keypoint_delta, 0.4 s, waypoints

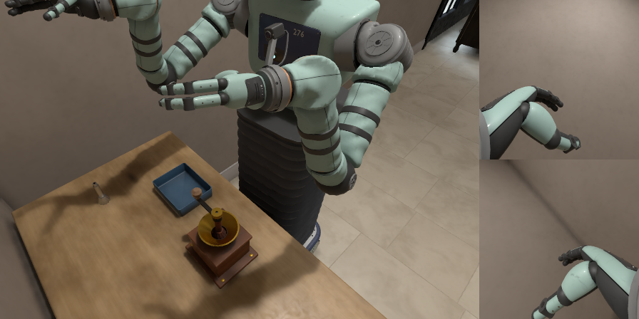R -378 187 558, -47 -1 -89, -89 0 47, 81, tips 13 -10 103, 20 89 104, 5 90 105. L -83 212 332, -99 13 11, 15 39 91, 57, tips 13 -4 105, 20 -72 106, 5 -75 105. Base. Camera 1653, -1 72 70, 100 1 0

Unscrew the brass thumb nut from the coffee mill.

R501500499500500501500500501t500500500i500500500m500500500 L498538486543558524508540586t500497500i500502500m500503500 B500500500
